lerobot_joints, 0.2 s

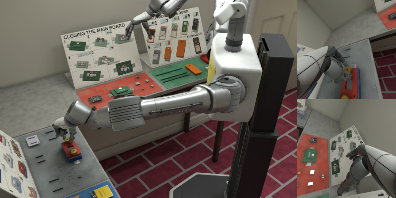R joints 9 135 -31 134 77 -19 56, 483 -474 241, 0 0 -100, 100 0 0, 104, tips 9 -10 133, 25 112 135, 7 113 135, -11 113 131. L joints 90 54 -114 99 50 -25 68, 726 167 51, 0 0 -100, -89 46 0, 10, tips 16 -33 134, 17 -69 135, 7 -48 68, -11 -46 61. Torso joints 667. Base. Camera 278 1295 1096, 7 -81 -58, -100 -9 1
{"right_j1.pos": 9.5, "right_j2.pos": 135.4, "right_j3.pos": -30.5, "right_j4.pos": 134.4, "right_j5.pos": 76.7, "right_j6.pos": -18.7, "right_j7.pos": 56.0, "right_grip.pos": 100, "right_thumb_x.pos": 8.8, "right_thumb_y.pos": -10.0, "right_thumb_z.pos": 133.1, "right_index_x.pos": 24.9, "right_index_y.pos": 112.3, "right_index_z.pos": 134.9, "right_middle_x.pos": 6.5, "right_middle_y.pos": 112.7, "right_middle_z.pos": 135.3, "right_ring_x.pos": -11.4, "right_ring_y.pos": 113.1, "right_ring_z.pos": 131.3, "left_j1.pos": 90.1, "left_j2.pos": 54.4, "left_j3.pos": -113.9, "left_j4.pos": 99.4, "left_j5.pos": 50.3, "left_j6.pos": -25.4, "left_j7.pos": 67.6, "left_grip.pos": 9, "left_thumb_x.pos": 15.6, "left_thumb_y.pos": -32.6, "left_thumb_z.pos": 133.9, "left_index_x.pos": 17.0, "left_index_y.pos": -69.0, "left_index_z.pos": 135.1, "left_middle_x.pos": 6.9, "left_middle_y.pos": -48.0, "left_middle_z.pos": 67.9, "left_ring_x.pos": -10.9, "left_ring_y.pos": -46.0, "left_ring_z.pos": 60.6, "t1.pos": 667.0, "forward.pos": 0.0, "left.pos": 0.0, "turn_left.pos": 0.0}

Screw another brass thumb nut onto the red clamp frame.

{"right_j1.pos": 9.3, "right_j2.pos": 136.0, "right_j3.pos": -30.2, "right_j4.pos": 134.3, "right_j5.pos": 78.2, "right_j6.pos": -18.3, "right_j7.pos": 55.0, "right_grip.pos": 100, "right_thumb_x.pos": 8.8, "right_thumb_y.pos": -9.9, "right_thumb_z.pos": 133.1, "right_index_x.pos": 24.9, "right_index_y.pos": 112.2, "right_index_z.pos": 134.9, "right_middle_x.pos": 6.5, "right_middle_y.pos": 112.7, "right_middle_z.pos": 135.4, "right_ring_x.pos": -11.4, "right_ring_y.pos": 113.1, "right_ring_z.pos": 131.4, "left_j1.pos": 87.3, "left_j2.pos": 53.0, "left_j3.pos": -108.2, "left_j4.pos": 102.5, "left_j5.pos": 44.0, "left_j6.pos": -45.0, "left_j7.pos": 90.3, "left_grip.pos": 7, "left_thumb_x.pos": 15.6, "left_thumb_y.pos": -31.6, "left_thumb_z.pos": 133.9, "left_index_x.pos": 16.0, "left_index_y.pos": -69.0, "left_index_z.pos": 135.1, "left_middle_x.pos": 6.9, "left_middle_y.pos": -47.9, "left_middle_z.pos": 69.1, "left_ring_x.pos": -10.9, "left_ring_y.pos": -45.6, "left_ring_z.pos": 60.5, "t1.pos": 663.8, "forward.pos": 0.0, "left.pos": 0.1, "turn_left.pos": 0.0}
